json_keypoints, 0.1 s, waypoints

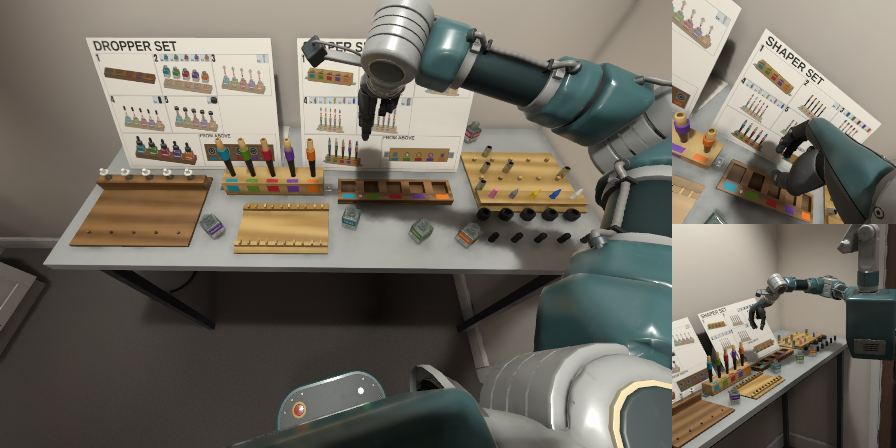R 547 -194 196, 1 3 -100, 94 -35 0, 24, tips 15 28 125, 24 66 125, 7 66 126, -10 41 66, -22 39 60. Base. Camera 122 -22 533, 53 -14 -83, -25 -97 0
{"arm": {"points": [546.2, -197.3, 316.3, 526.8, -185.9, 196.5, 567.7, -201.1, 196.4], "thumb": [15.1, 27.5, 125.0], "index": [23.9, 65.9, 125.4], "middle": [6.8, 66.4, 125.6], "ring": [-10.1, 40.5, 65.5], "little": [-21.8, 38.7, 59.7]}, "base": [0.0, 0.0, 0.000]}

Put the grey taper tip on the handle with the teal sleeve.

{"arm": {"points": [526.7, -253.7, 310.5, 507.3, -240.8, 190.8, 548.3, -256.0, 190.5], "thumb": [15.0, 27.7, 124.9], "index": [24.0, 65.7, 125.6], "middle": [6.8, 66.3, 125.7], "ring": [-10.1, 40.6, 65.3], "little": [-21.5, 38.7, 59.7]}, "base": [-0.1, 0.1, 0.000]}
